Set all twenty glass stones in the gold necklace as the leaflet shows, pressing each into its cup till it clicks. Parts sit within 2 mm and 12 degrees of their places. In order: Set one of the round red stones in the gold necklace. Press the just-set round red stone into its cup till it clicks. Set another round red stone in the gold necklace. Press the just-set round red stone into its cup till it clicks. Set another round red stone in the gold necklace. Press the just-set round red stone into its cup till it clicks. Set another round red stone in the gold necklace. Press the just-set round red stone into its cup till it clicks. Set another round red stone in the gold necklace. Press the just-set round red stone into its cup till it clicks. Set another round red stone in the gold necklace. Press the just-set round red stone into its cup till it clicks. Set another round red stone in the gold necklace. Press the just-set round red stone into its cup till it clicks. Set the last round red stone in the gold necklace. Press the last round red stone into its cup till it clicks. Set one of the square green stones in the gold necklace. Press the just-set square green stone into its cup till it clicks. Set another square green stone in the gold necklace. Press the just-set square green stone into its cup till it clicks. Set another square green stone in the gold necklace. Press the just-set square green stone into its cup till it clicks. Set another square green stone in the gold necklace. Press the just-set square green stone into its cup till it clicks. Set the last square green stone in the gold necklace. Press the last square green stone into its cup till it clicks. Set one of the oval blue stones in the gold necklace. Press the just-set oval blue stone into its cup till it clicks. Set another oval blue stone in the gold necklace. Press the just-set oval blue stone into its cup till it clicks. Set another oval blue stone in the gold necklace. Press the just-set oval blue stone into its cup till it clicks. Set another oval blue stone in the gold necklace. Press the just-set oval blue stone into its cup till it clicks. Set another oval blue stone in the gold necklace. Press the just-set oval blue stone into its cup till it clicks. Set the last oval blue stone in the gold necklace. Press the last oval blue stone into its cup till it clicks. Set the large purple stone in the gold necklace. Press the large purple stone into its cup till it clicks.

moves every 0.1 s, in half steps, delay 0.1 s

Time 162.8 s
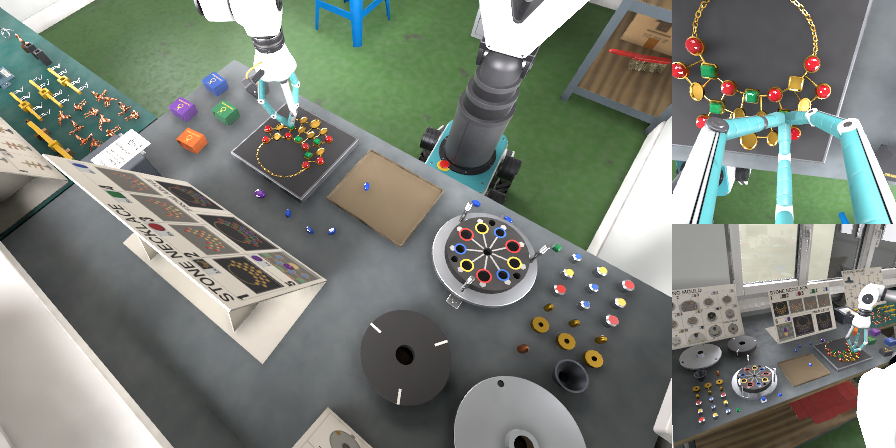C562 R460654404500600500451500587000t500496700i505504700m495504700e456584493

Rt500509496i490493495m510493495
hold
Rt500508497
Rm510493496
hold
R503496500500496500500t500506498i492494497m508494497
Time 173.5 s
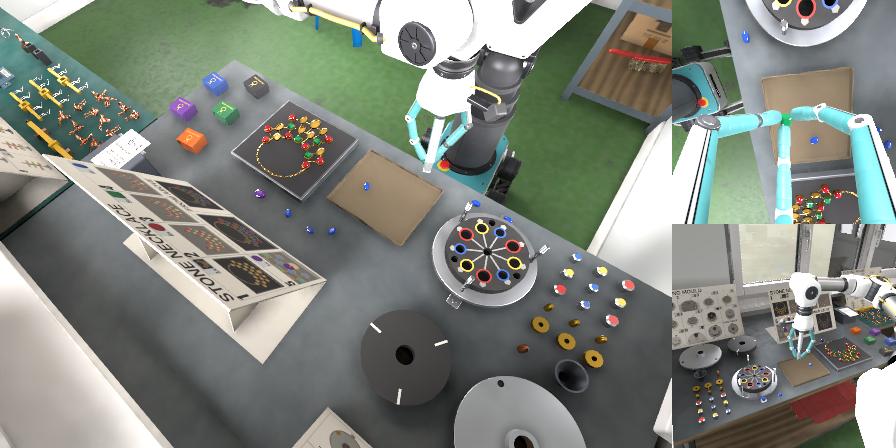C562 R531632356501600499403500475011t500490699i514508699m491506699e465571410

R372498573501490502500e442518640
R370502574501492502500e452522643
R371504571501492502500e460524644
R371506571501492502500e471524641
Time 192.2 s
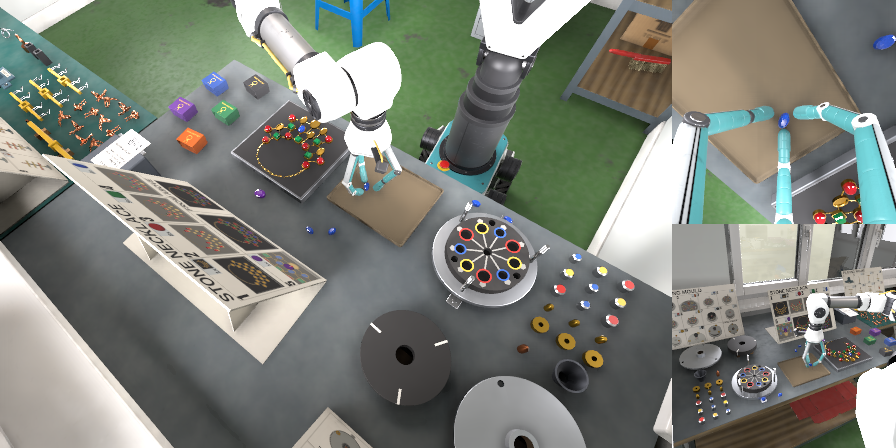C562 R505661360500600500404500527024t500480699i516509699m486508700e454587432

Rt500504500i496497500m505497500
Rt500504500i496497500m504497500
Rt500504500i496498500m504497500
Rt500499500i499500500m505497500
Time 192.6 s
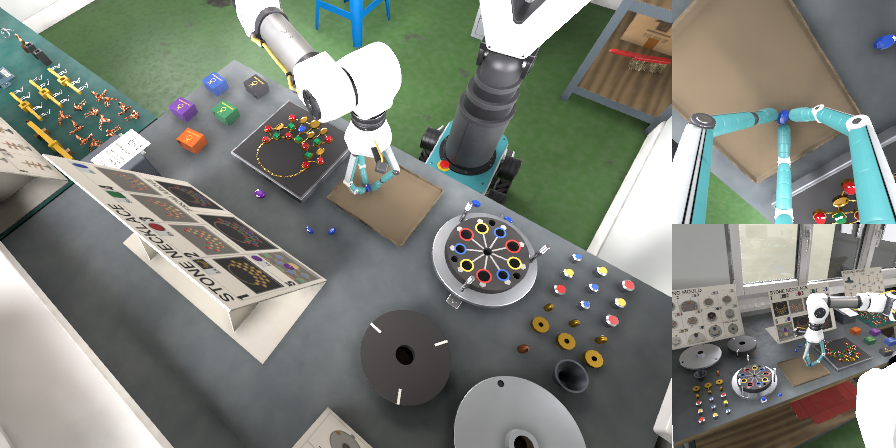C562 R505661360500600500404500527012t500485699i511506700m491505700e454587432

R503498500t500503499i495497498m505497498
Rt500506498i493495497m507496497
Rt500506498i496497498m502498498
Rt500505499m501497499
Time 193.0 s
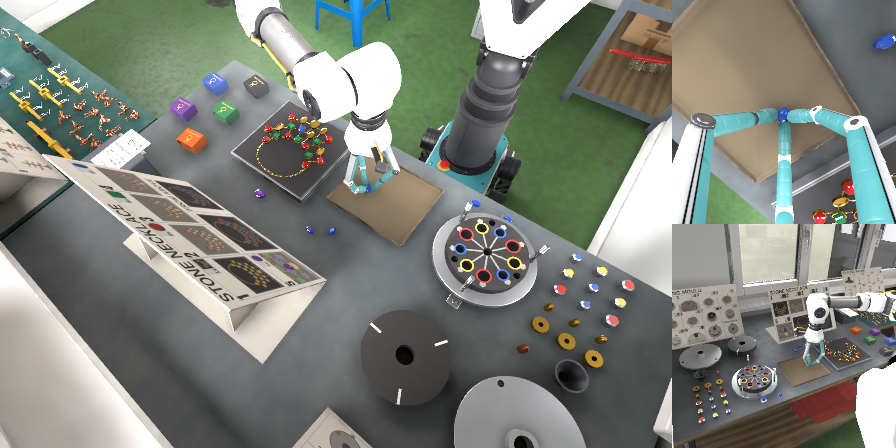C562 R505661360500600500404500527008t500486699i509505699m495504699e454587432

R501496504
R499496506m502496499
R497496510
R497496510i499496500
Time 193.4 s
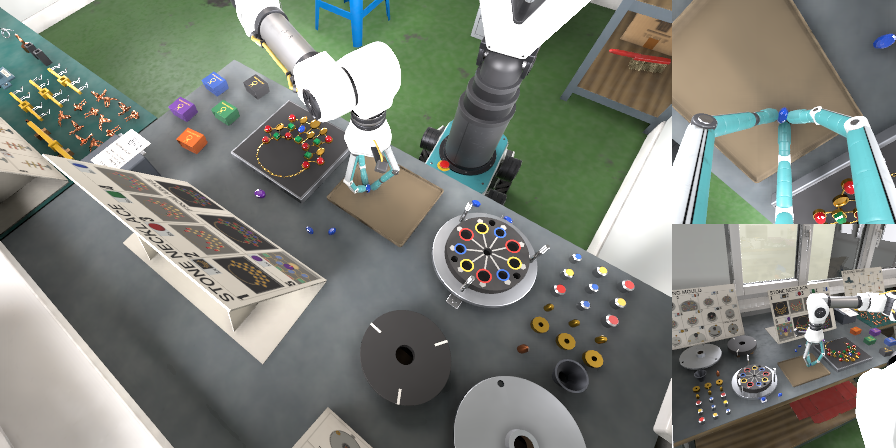C562 R505661361500600500404500527008t500486700i509506699m494504699e454587433

hold
Rm501497499
Ri498497499
hold
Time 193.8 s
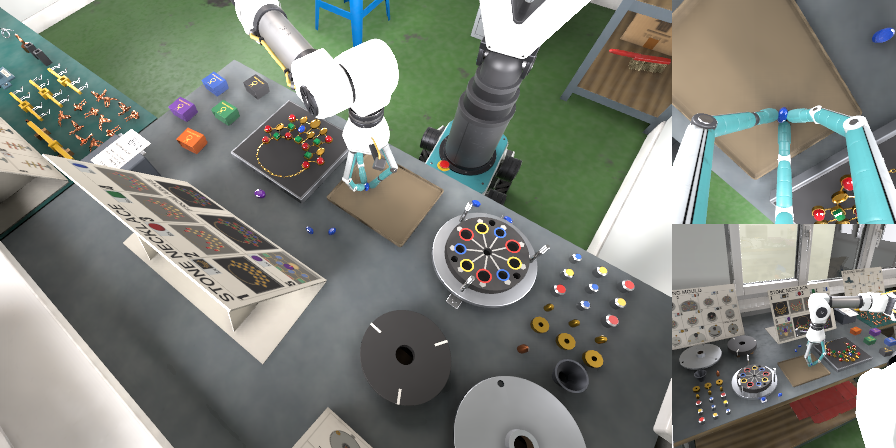C562 R504661362500600500404500527008t500486700i509505699m494504699e453586434

Rm500497499
hold
Rt500503499i499498499m500498500
Rt500501500i500499500m500499500
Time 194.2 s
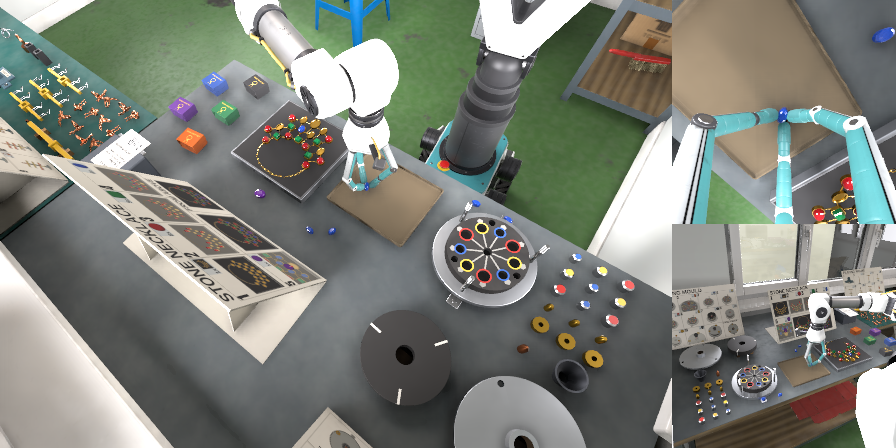C562 R504661362500600500404500527009t500486700i509505699m494504699e453586434

Rt500499500i501500500m500501500
Rt500499500i501501500m499501500
Rt500498500i502501500m498501500
Rt500497500i502501500m497501500
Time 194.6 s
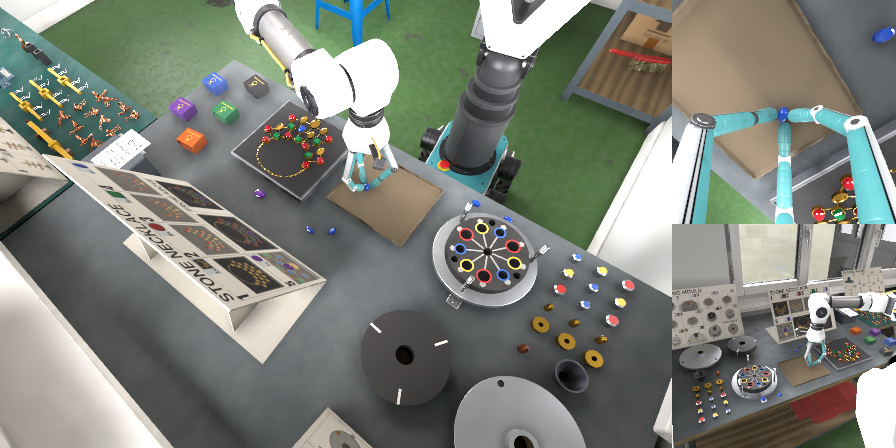C562 R504661362500600500404500527011t500484700i510506699m493505699e453586434

Rt500495500i505503500m494503500
Rt500490500i510505500m488507500
Rt500489500i512507500m486508500
Rt500494500m489506500
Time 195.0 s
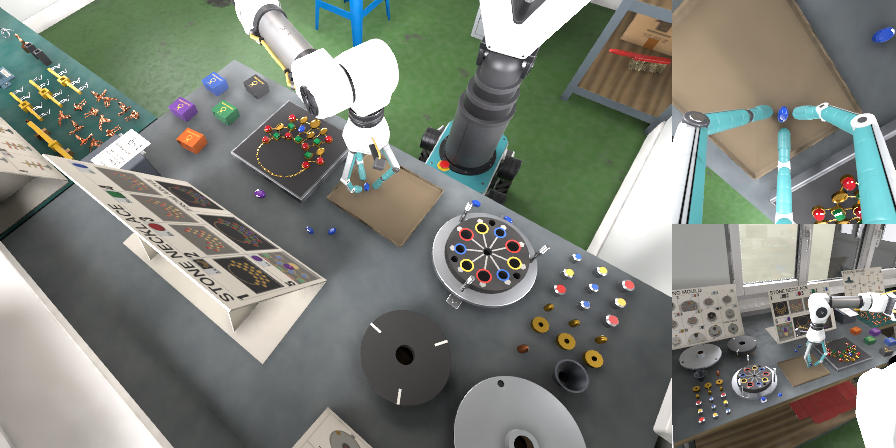C562 R504661362500600500404500527031t500475700i518510700m483510699e453586434

hold
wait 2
R504494502
R504488502
R503476500e498486507
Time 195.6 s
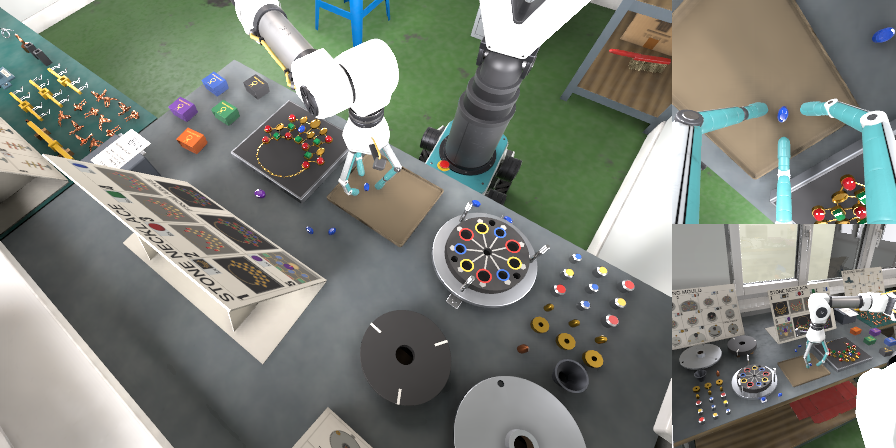C562 R504661362500600500404500527044t500472700i525514700m475514699e453586434

R503466500
R503470500
R503480500
hold
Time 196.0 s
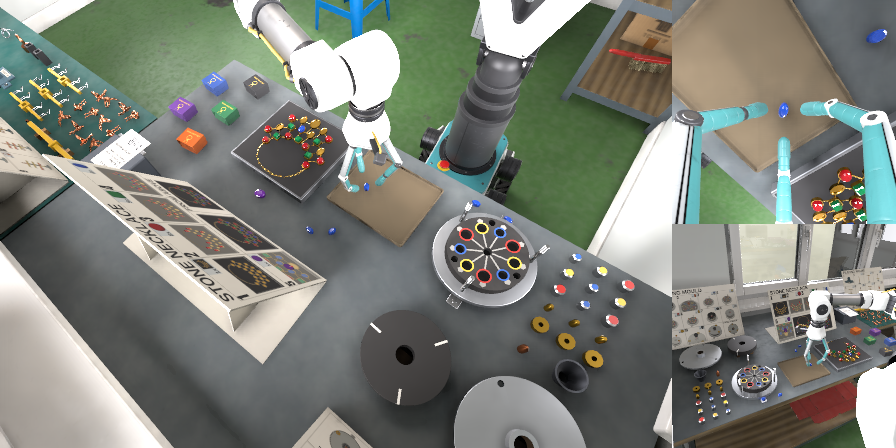C562 R504657362500600500404500527044t500472700i525514700m475514699e453584434

hold
hold
R503496500500490500500
R503496498500478500500
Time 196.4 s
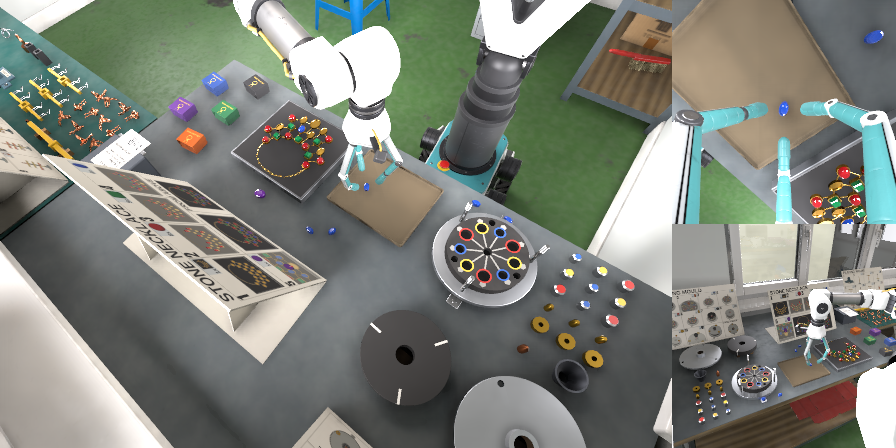C562 R505656362500600500404500527044t500472700i525514700m475514699e453584434

R502498496500466500500
R504498495500460500500
R505498494498456501500
R505498494498454501500
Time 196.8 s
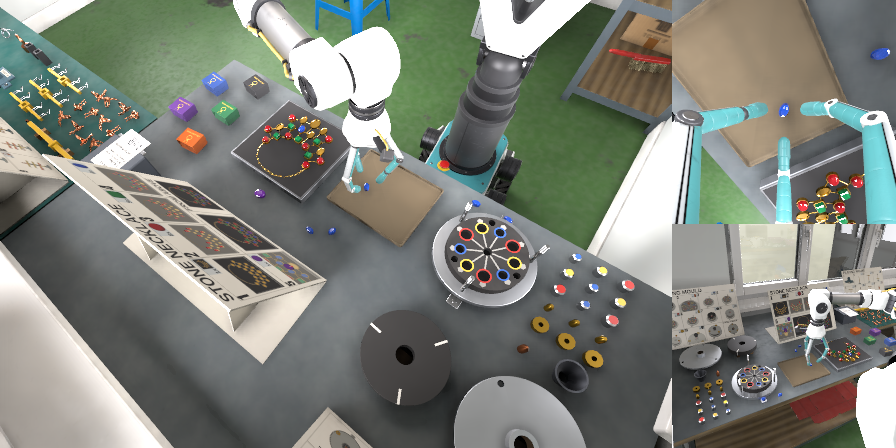C562 R505656361500600500401500510044t500472700i525514700m475514699e453584433

R505498494500456500500
R504498495500462500500
R503498498500474500500
hold
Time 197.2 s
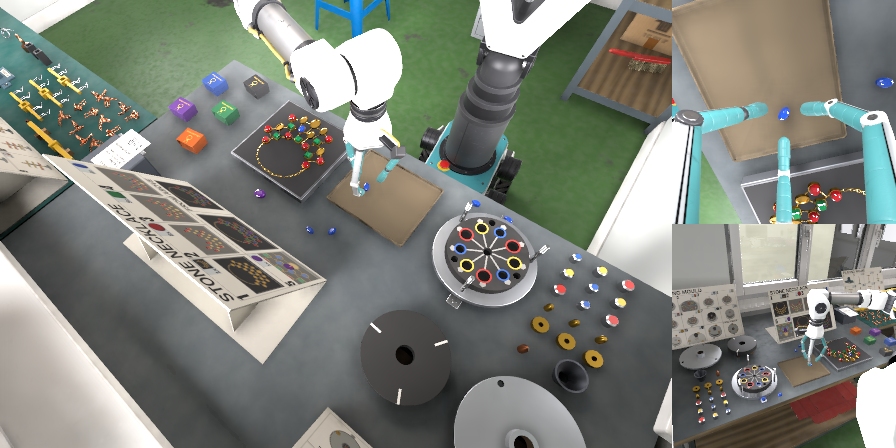C562 R505656360500600500401500487044t500472700i525514700m475514699e454584432

hold
hold
hold
R503496500500510500500
R503496500500520500500
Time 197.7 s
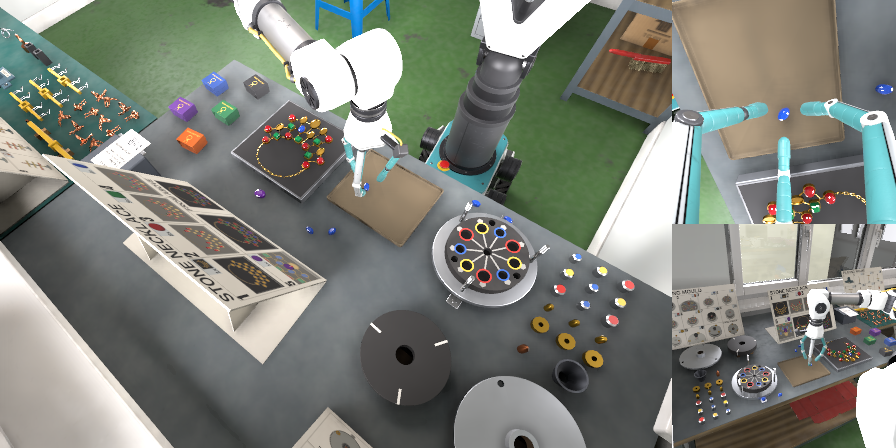C562 R505656360500600500401500483044t500472700i525514700m475514699e454584432

R503496500500528500500
R503498500500530500500
R503498500500522500500
R503498500500514500500
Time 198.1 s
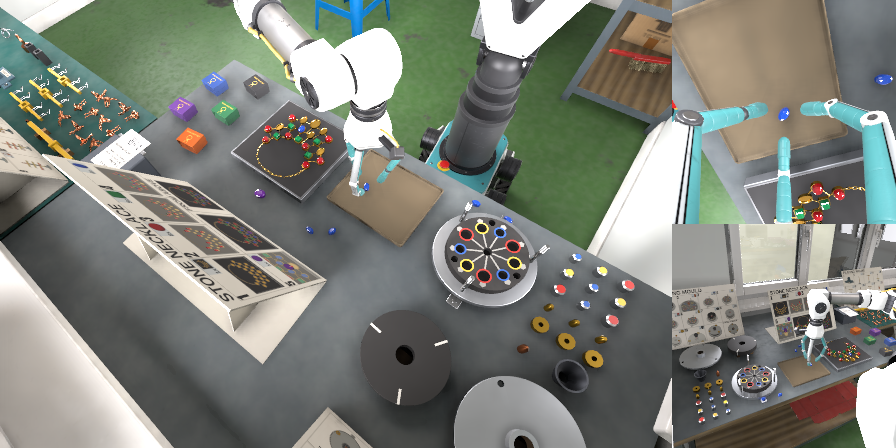C562 R505656360500600500400500495044t500472700i525514700m475514699e454584432

hold
hold
hold
hold
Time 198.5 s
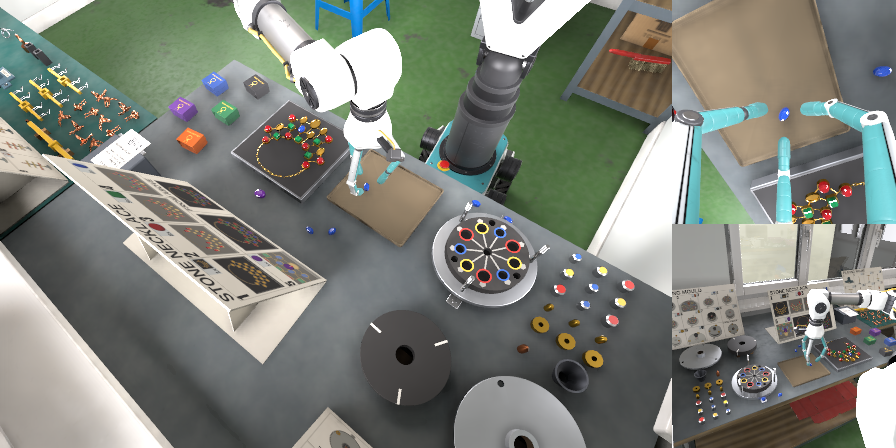C562 R505656360500600500400500501044t500472700i525514700m475514699e454584432

R503510500t500506500i496497500m504498500
R503522500e498506504
R503530500t500506499i496497500m504498500
R503526500t500506499i495498500m504498500
R503516500t500505500i495498500m504498500
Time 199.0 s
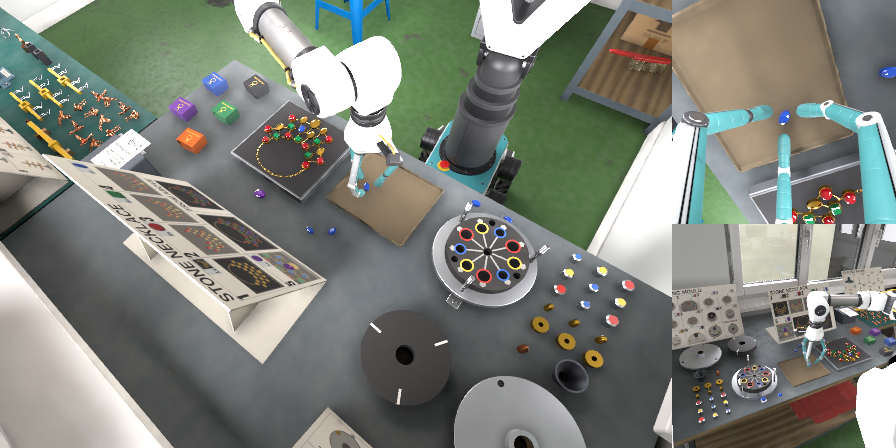C562 R505659360500600500400500501033t500479699i520511700m480512699e454585432

Rt500504500i496498500m504498500
Rt500504500i496497500m504498500
Rt500505500i496497500m504498500
Rt500504500i496497500m504498500
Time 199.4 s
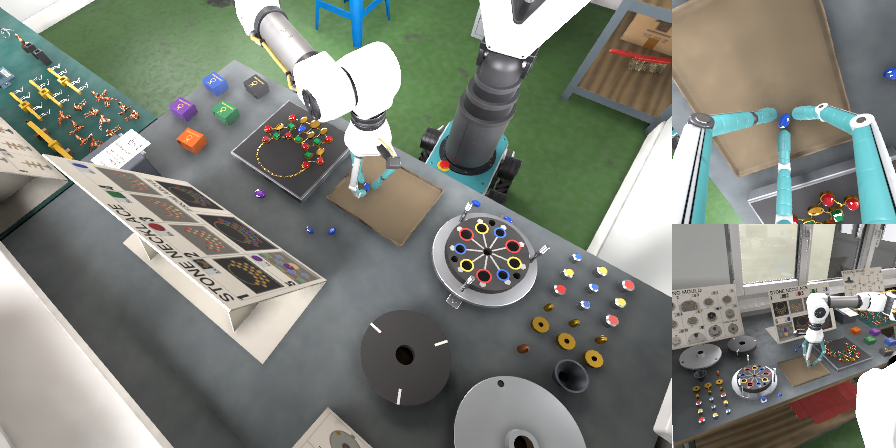C562 R505661360500600500400500501020t500485699i515508700m485509699e454586432

Rt500504500i496498500m503497500
Rt500505500i496498500m503497500
Rt500501500i495498500m504497500
Rt500502499i496497498m504498498
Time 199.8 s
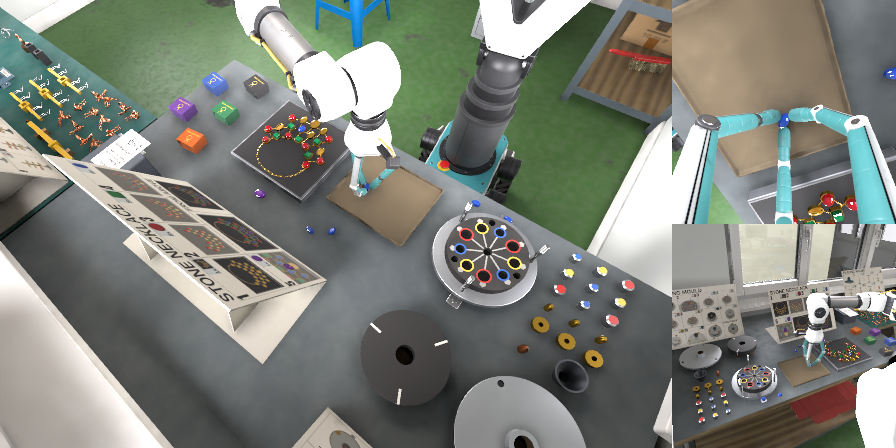C562 R505661360500600500400500501013t500489700i511506700m487507700e454586432

Rt500505498i493496497m507496497
hold
hold
R503490500i495497498m505497498
R501480502t500504498
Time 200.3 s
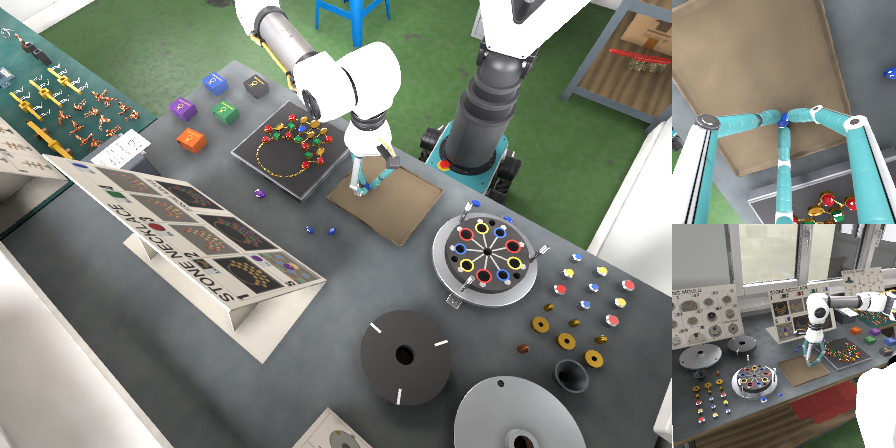C562 R505661360500600500400500501011t500489699i510506699m489507699e454586432

R498470504500508500500i496497498m504497498
R492462509500520500500t500503499
R477456522500530500500m504497499
R461454539500538500500i496498499m503497499
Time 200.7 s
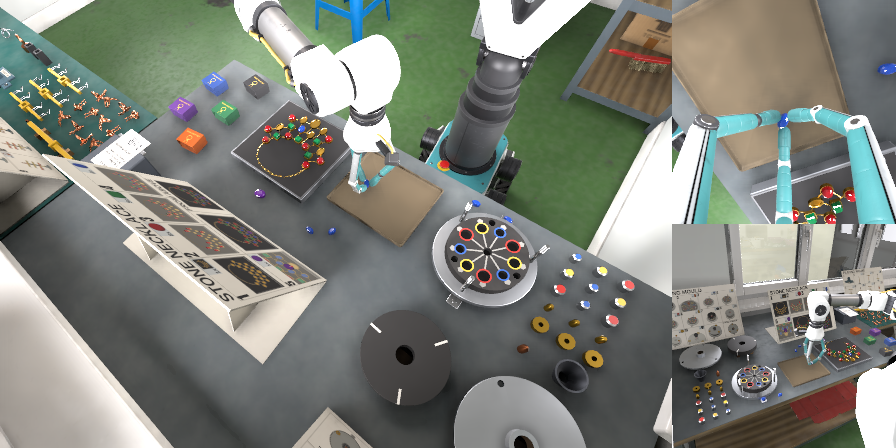C562 R505658360500600500400500505011t500489699i510506699m488507699e453585433

R445458556500544500500
R432466566501548502500i497498499
R424476572501548502500
R422484573501548502500
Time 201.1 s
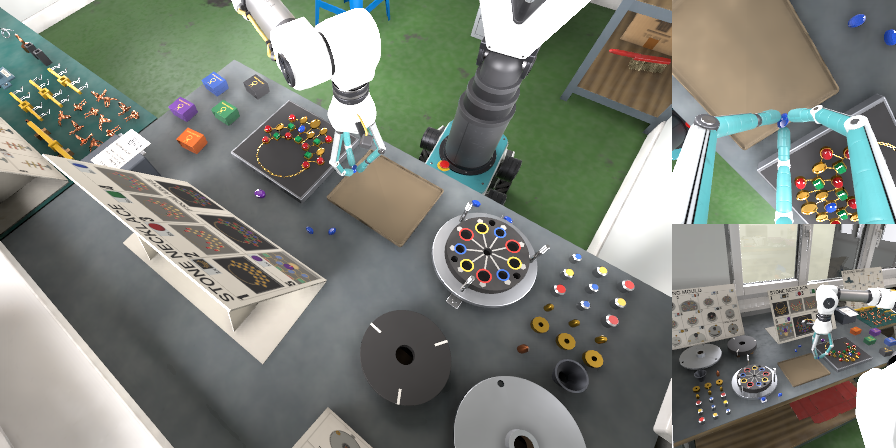C562 R497651367500600500404500527012t500489699i510506699m488507699e451583444

R425492573500548500500e497498607
R428500568500546500500e501498602
R443506555501542502500
R458512541501534502500
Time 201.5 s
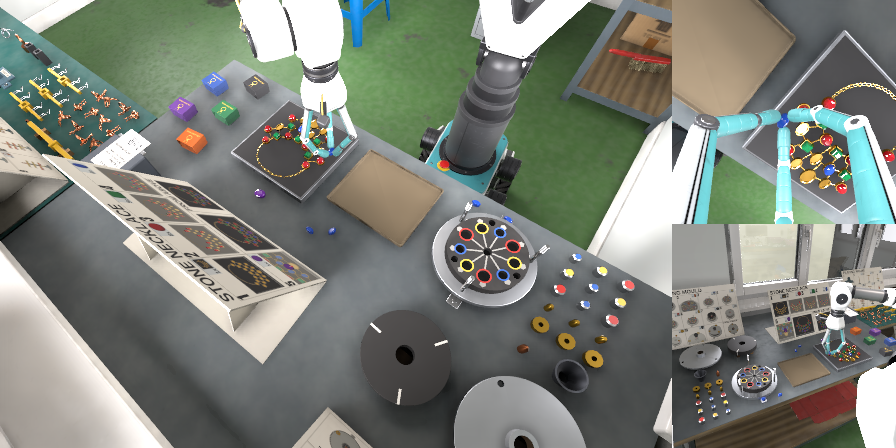C562 R484650378500600499414500551012t500489699i510506699m488507699e450582460

R478510524501524502500
hold
hold
hold
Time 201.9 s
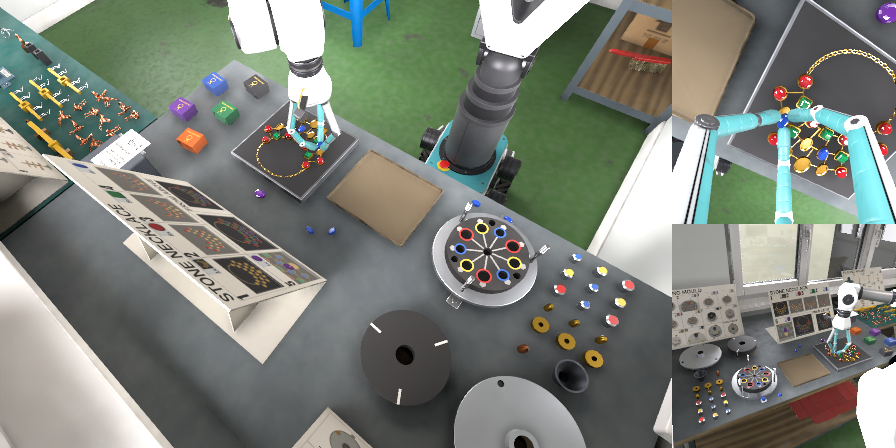C562 R479652384500600500423500563012t500489699i510506699m488507699e450582467

hold
R501508502500488500500
R500518500500480500500
R500524500500480500500
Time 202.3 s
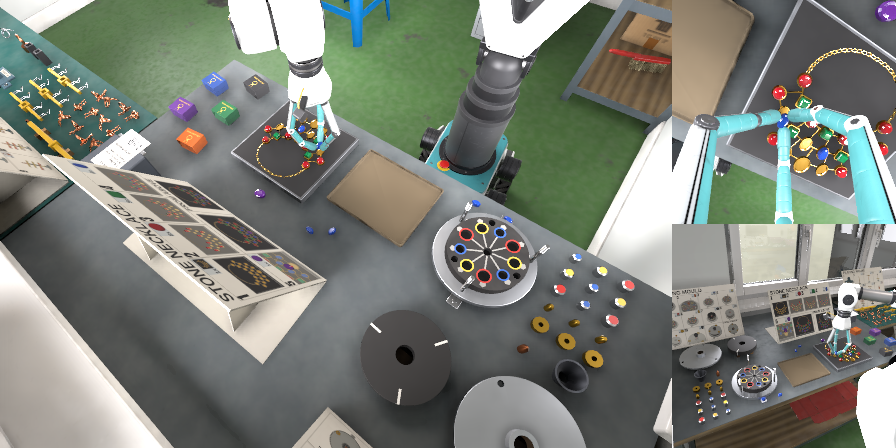C562 R479652384500600500422500562012t500489699i510506699m488507699e450583468

R502522499
R503514500500494500500
hold
hold
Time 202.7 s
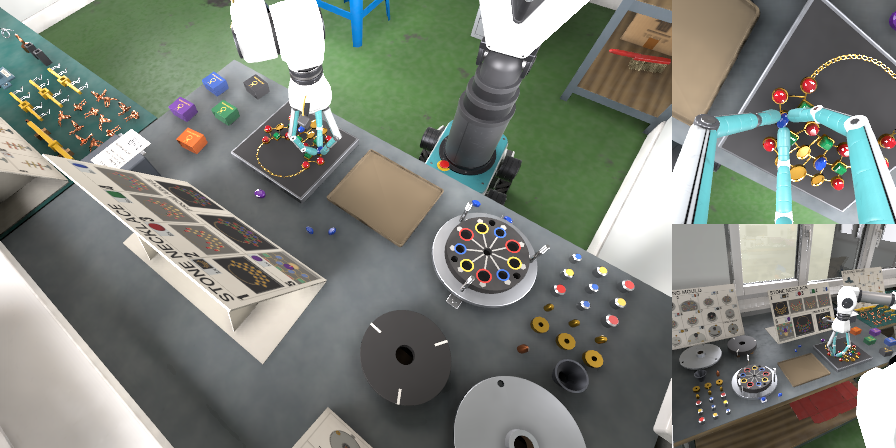C562 R479656384500600500417500556012t500489699i510506699m488507699e450584468

hold
Rt500502499i498498499m503498499
Rt500501500i499499500m501499500
Rt500499500i501500500m499500500
Rt500499500i501501500m499501500
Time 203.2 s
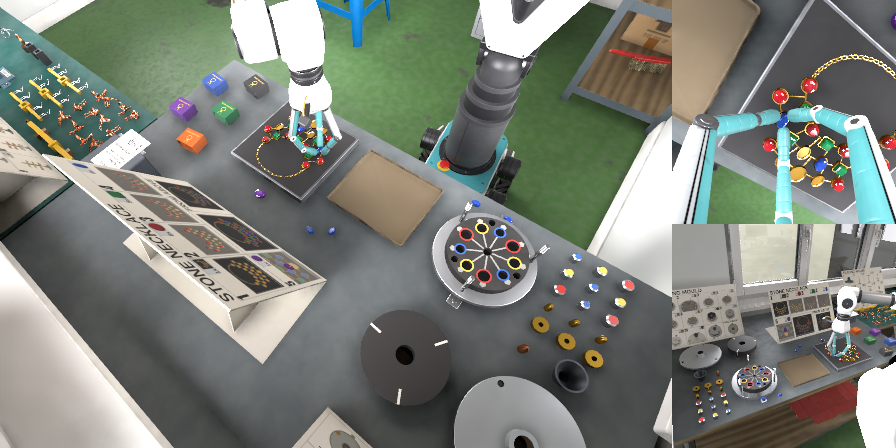C562 R479656384500600500417500556012t500488699i510505699m488507699e450584468

Rt500498500i502502500m498501500
Ri503502500m498502500
hold
Ri503502501m498502500
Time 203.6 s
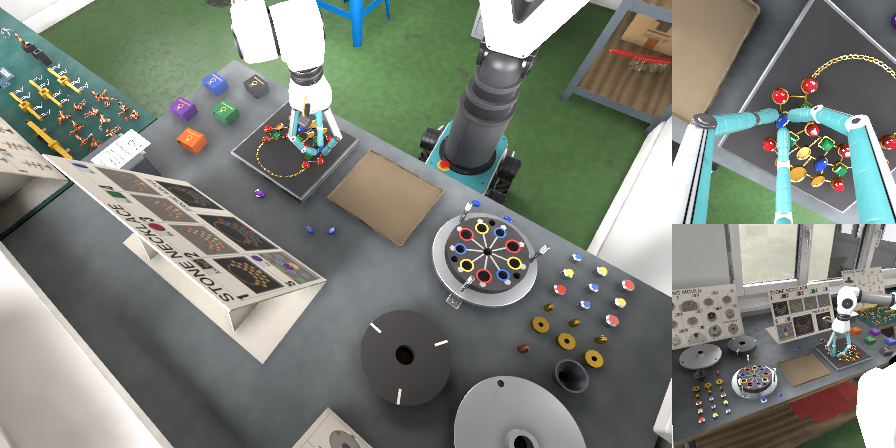C562 R479656384500600500417500556015t500486700i511506699m486507699e450584468

R503496500i504502501
R503484500
R506474501m498502501
R506474501i503502501m500501500
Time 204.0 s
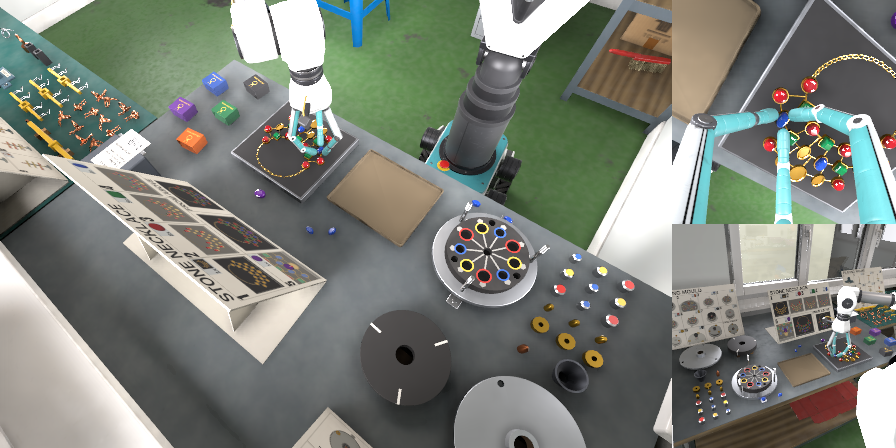C562 R479656384500600500417500556018t500486700i512507699m485508699e450584468

Rt500499500i500501500m501499500
Rt500498500m502499500
Ri499500500
hold
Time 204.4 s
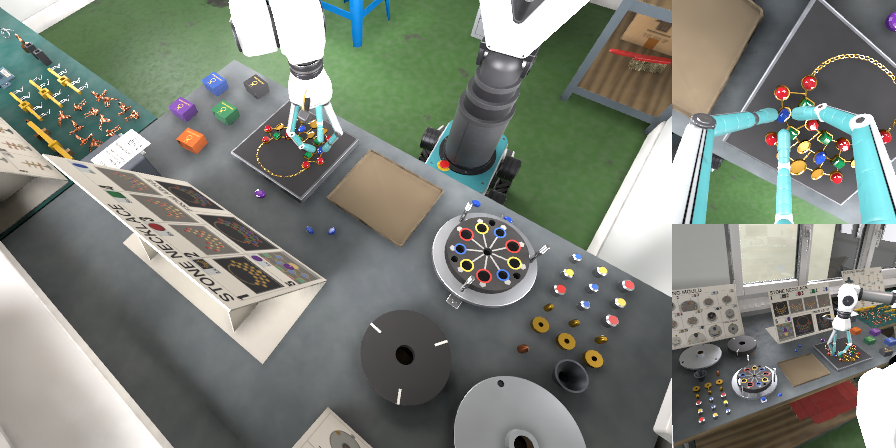C562 R479653384500600500417500556020t500484700i514509699m486508699e450583468

hold
Rt500505500i496497500m504498500
hold
Rt500505500i496497500m504498500
Rt500505500i496498500m504498500
Rt500505500i496498500m504498500
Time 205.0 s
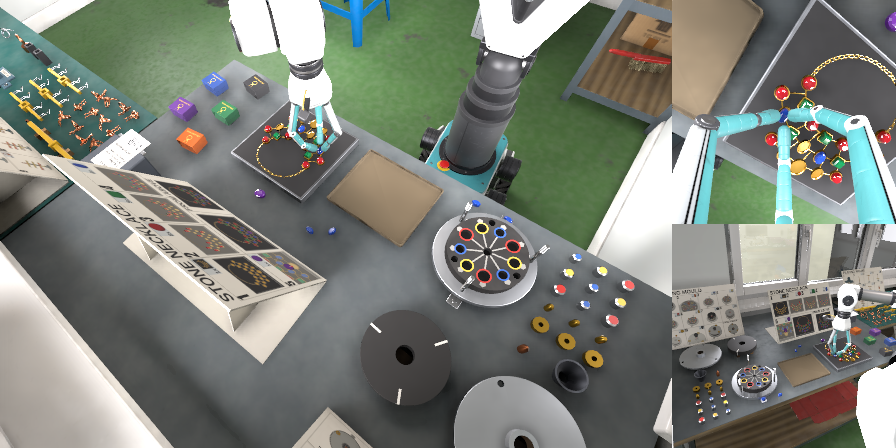C562 R479653384500600500417500556010t500489700i510505699m490506699e450583467

Rt500505500i496498500m504497500
Rt500505500i496498500m504497500
Ri496497500m504497500
R503498500t500504499i496498499m503498499
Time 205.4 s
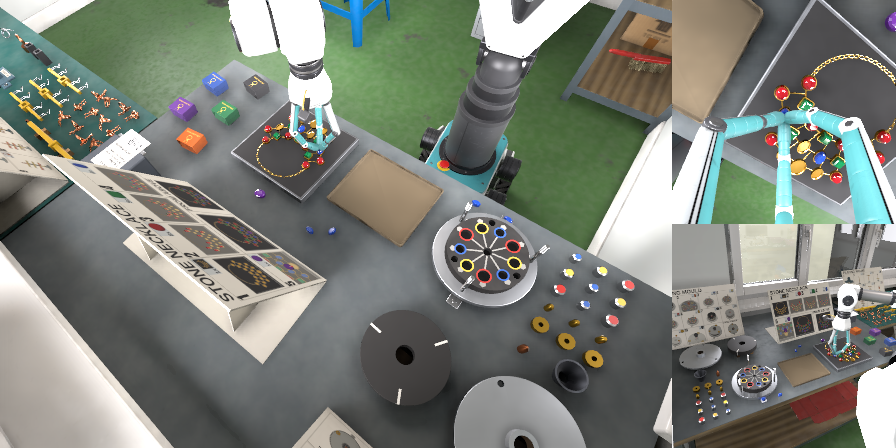C562 R479653384500600500417500556000t500495700i506504700m494504700e450583467

R503500500t500506497i493496497m507496497
Rt500507498
Rt500506498
R503504500
R503510500
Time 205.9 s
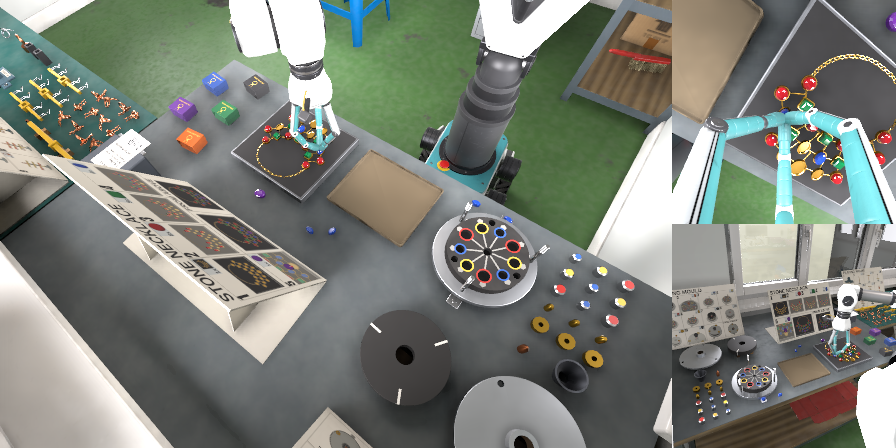C562 R479653384500600500417500556000t500496700i505504700m495504700e450583467

R501512502
Rt500509497i490493496m510493496
hold
hold
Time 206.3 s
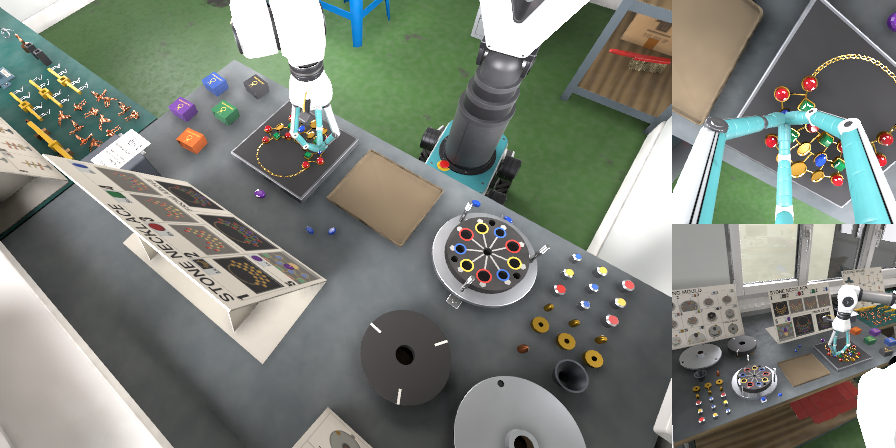C562 R479654384500600500417500556000t500496700i505504700m495504700e450583468

R504500485500504500500t500505497i492495496m507495496
R507494465500508500500t500493499i503501499m497501499
R512490432500514500500t500480500i515508500m485508500
R515488399500516500500t500477501i520510501m484508500
R519490374500518500500m489504499e504494375
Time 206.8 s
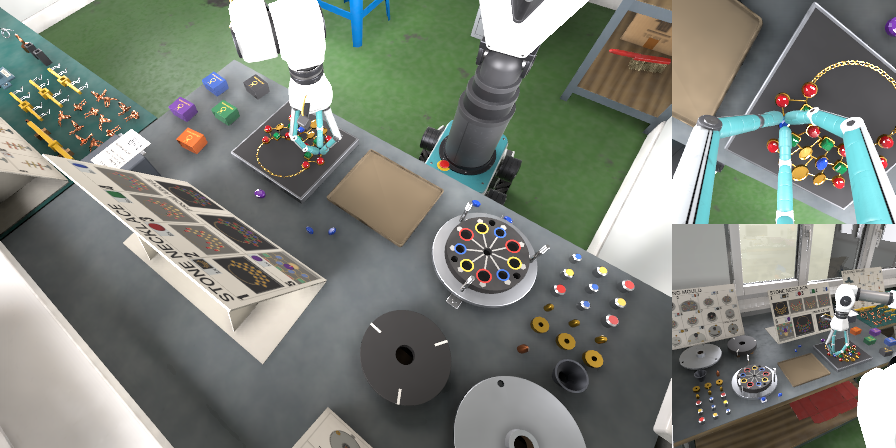C562 R479653380500600500419500559015t500487699i509506699m485510700e450583463

R520492363500520500500i507504500m494503500e511492367
R521496357498522501500
R521500357498522501500
R522506362498520501500
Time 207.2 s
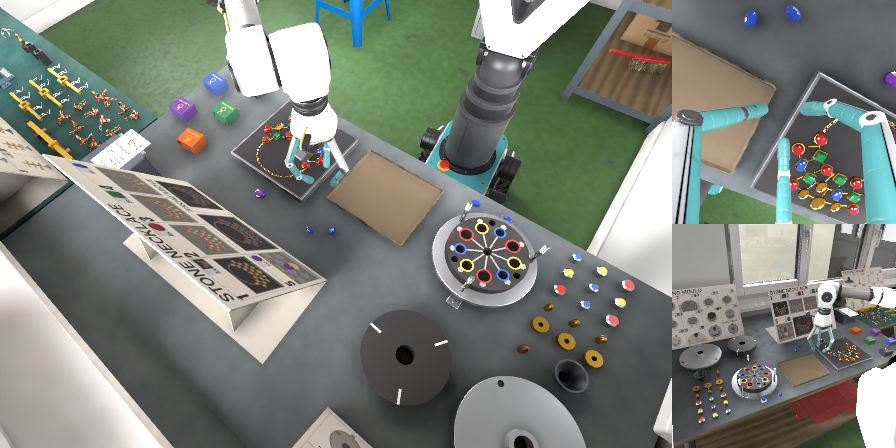C562 R482653360501600501426500567044t500472700i525514700m475514700e451582442

R519510371498520501500
R517516395497518502500
R513520423497516502500
R508516457
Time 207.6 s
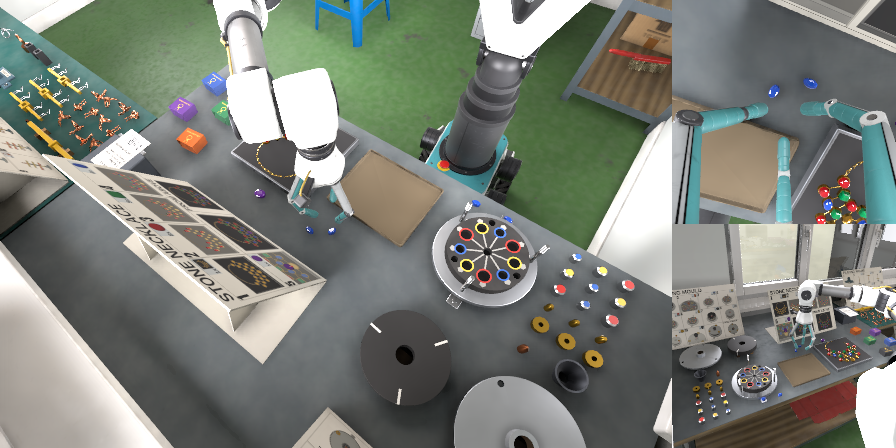C562 R485654339501600501433499575044t500472700i525514700m475514700e457583423

hold
hold
hold
R503498500
